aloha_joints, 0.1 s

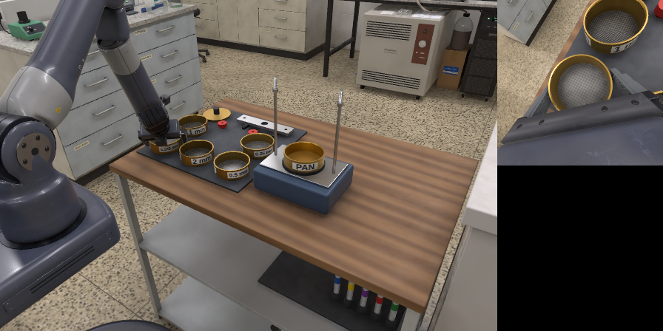R joints -13 59 101 130 26 24, 541 185 32, 48 45 -75, 68 -74 -1, 110. Torso joints 536. Base. Camera -146 -687 628, 66 52 -55, 59 -80 -4
[-0.223, 1.023, 1.771, 2.276, 0.450, 0.412, 1.00, 0.536, 0.000, 0.000, 0.000]

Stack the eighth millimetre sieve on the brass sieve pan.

[-0.224, 1.022, 1.771, 2.275, 0.449, 0.414, 0.85, 0.536, 0.000, 0.000, 0.000]
